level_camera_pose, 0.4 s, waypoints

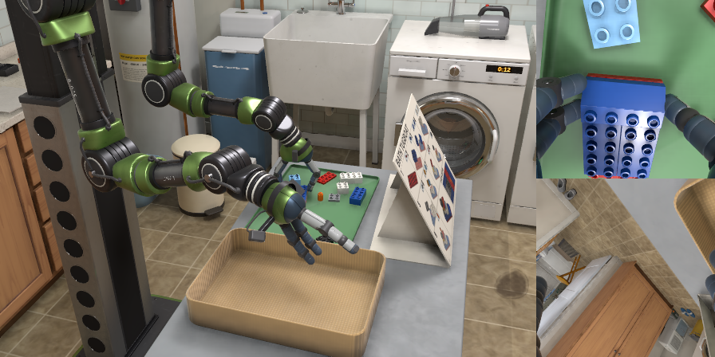R 86 617 838, 68 69 -22, -38 60 70, 126, tips 0 -75 146, 12 74 147, -12 74 147. L 54 848 1461, 1 100 1, 99 0 -15, 57, tips 0 36 144, 12 -38 146, -12 -38 146. Base. Camera 1676, -2 49 87, 100 3 0
R522654459568569478462560570126t500500500i500500500m500500500 L513712615501600501599500485057t500500500i500500500m500500500 B500500500

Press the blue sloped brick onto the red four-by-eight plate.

R522654459568569477462560570126 L513716615500600500599500485043t500474493i500524495m500524495 B500500499
